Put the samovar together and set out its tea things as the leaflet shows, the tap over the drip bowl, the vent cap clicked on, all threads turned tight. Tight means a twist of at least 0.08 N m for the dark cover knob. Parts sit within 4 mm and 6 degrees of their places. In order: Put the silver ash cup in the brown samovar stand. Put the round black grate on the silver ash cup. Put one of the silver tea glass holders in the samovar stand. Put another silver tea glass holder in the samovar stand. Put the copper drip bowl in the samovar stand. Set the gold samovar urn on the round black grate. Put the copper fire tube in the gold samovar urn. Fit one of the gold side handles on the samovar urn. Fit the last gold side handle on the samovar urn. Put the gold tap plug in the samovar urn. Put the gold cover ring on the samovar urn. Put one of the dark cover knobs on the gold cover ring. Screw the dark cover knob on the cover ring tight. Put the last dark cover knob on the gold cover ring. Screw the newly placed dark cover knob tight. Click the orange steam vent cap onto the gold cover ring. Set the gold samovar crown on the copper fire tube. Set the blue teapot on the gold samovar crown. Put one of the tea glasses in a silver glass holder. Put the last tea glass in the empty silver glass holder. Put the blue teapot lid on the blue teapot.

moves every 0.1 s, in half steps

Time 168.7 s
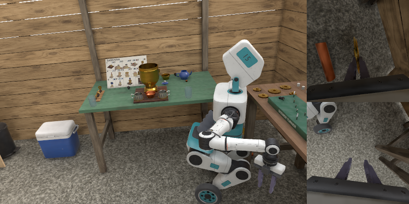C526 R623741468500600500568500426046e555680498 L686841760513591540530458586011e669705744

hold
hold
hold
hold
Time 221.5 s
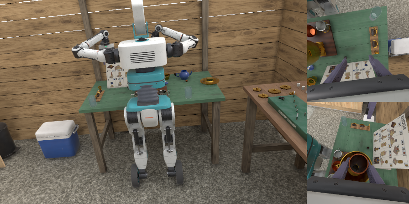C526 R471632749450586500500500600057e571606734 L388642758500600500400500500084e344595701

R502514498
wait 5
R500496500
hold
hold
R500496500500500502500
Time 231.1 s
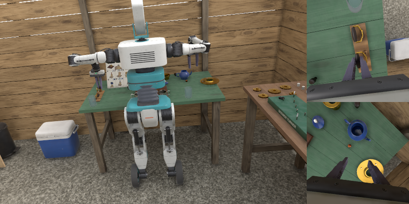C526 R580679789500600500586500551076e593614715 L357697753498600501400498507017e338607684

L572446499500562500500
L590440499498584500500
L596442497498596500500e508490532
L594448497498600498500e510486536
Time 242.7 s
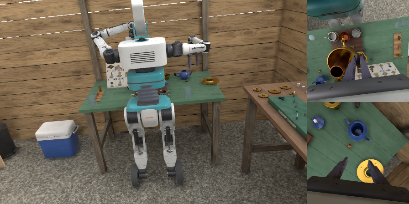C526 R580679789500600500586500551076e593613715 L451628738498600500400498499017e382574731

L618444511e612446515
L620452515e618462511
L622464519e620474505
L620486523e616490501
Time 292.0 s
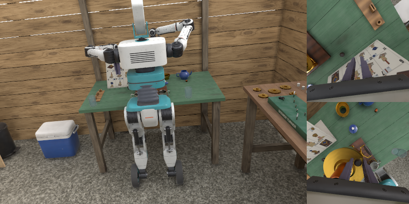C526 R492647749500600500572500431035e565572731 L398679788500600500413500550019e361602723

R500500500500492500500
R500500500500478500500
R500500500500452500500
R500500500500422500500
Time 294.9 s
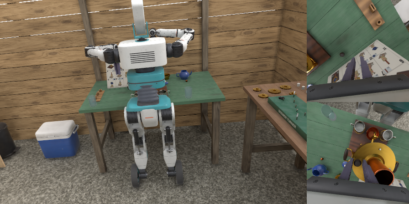C526 R492647749500600500401500486033e565590736 L398679788500600500413500550019e361602723

hold
hold
hold
R500500500500510500494
R500502500500524500500
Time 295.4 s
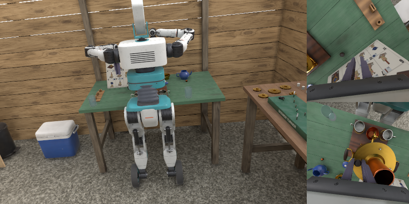C526 R492647749500600500401500489027e565590736 L398679788500600500413500550019e361602723

R500502500500548500500
R500502500500580500500e498486498
R500502500500600500500
R500502500500604500500
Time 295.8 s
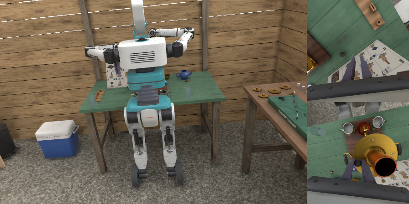C526 R492647749500600500409500542027e565588736 L398679788500600500413500550019e361602723

R500502500500604500500
R500502500500606500500e502484496
R500502500500606500500
R500502500500606500500
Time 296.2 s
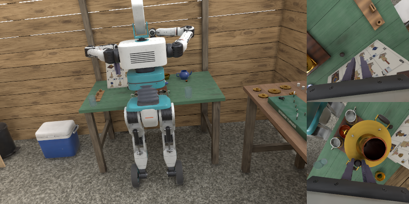C526 R492647749500600500466500594027e565585735 L398679788500600500413500550019e361602723

R500502500500606500500
R500502500500606500500
R500500500500606500500e500478494
R500500498500604500500
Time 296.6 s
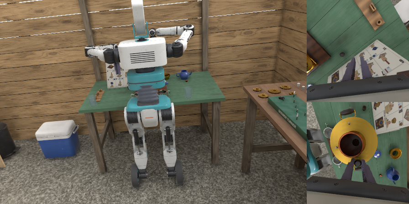C526 R492647749500600500544500590027e565582734 L398679788500600500413500550019e361602723

R500500498500604500500
R500500500500606500500
R500500500500606500500
R500500500502606500500
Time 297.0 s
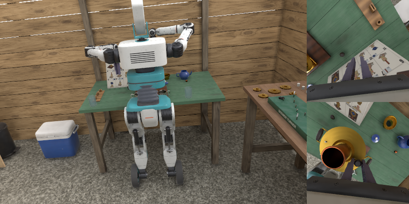C526 R492647749500600500595500532027e565578733 L398679788500600500413500550019e361602723

R500500500502606500500
R498500500500606500500e496476494
R498500500500606500500
R498500500500606500500
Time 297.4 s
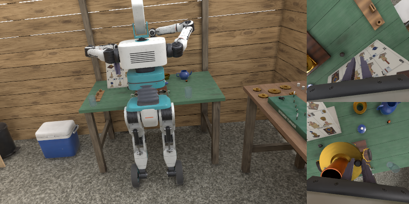C526 R492647749500600500589500455027e565574732 L398679788500600500413500550019e361602723

R498500500500582500500
R498500500500538500500
hold
R498500500500500500500
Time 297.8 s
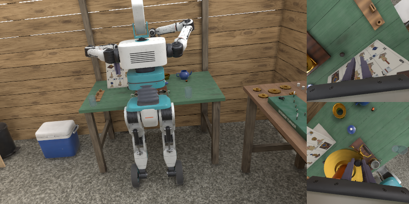C526 R492647749500600500566500425027e564572731 L398679788500600500413500550019e361602723

hold
hold
R498500500500498500510
R498500500500498500508
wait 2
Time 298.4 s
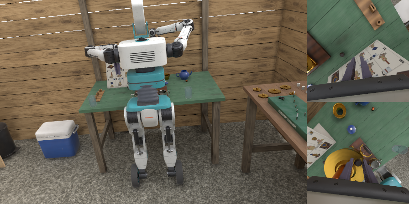C526 R492647749500600500567500425035e564572731 L398679788500600500413500550019e361602723

R500500500500492500500
R502500500500476500500
R502500500500450500500
R500500500500420500500
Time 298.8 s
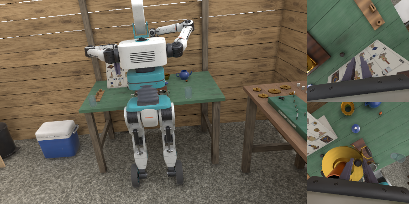C526 R492647749500600500580500440035e565573732 L398679788500600500413500550019e361602723

R500500500500402500500
R500500500500396500500e502514504
R500500500500394500500
R500500500500394500500
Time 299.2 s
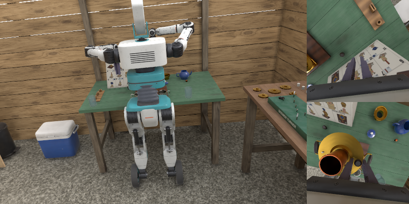C526 R492647749500600500599500512035e565577733 L398679788500600500413500550019e361602723

R500500500500394500500
R500500500500394500500
R500500500500394500500
R500500500500394500500e502510502
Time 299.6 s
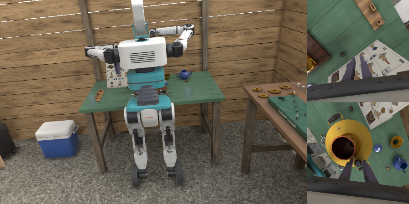C526 R492647749500600500553500585035e566582734 L398679788500600500413500550019e361602723

R500502500500394500500
R500500500500396500500
R500500500500396500500
R500500500500394500500
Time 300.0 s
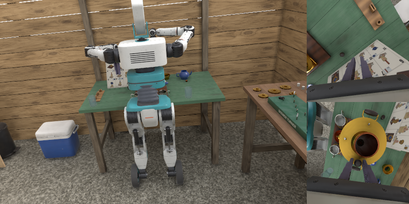C526 R492647749500600500476500597035e566585735 L398679788500600500413500550019e361602723

R500500500500394500500
R500500500500394498500e494508504
R500500500500394498500
R500500500500394500500
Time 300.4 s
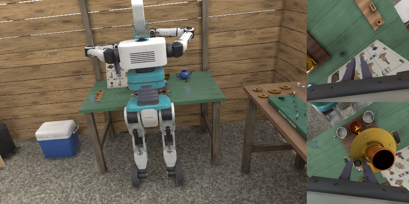C526 R492647749500600500419500559035e565587736 L398679788500600500413500550019e361602723

R500502500498394500500
R500500500500394500500
R500500500500418500500
R500500500500460500500
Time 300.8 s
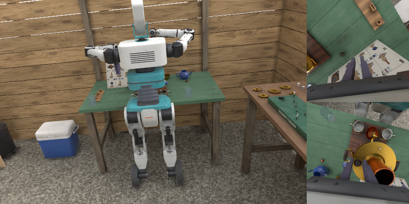C526 R492647749500600500401500487035e565591736 L398679788500600500413500550019e361602723

hold
hold
R500500500500502500488
hold
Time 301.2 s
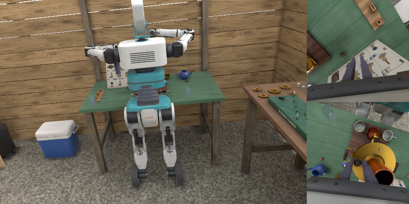C526 R492647749500600500401500486035e565591736 L398679788500600500413500550019e361602723

hold
hold
hold
hold
R500500500500508500494e500490498
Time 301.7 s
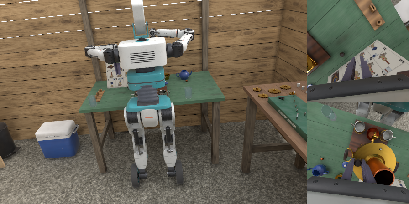C526 R492647749500600500401500486027e565591736 L398679788500600500413500550019e361602723

R500500500500522500500
R500502500500548500500
R500502500500580500500
R500502500500600500500
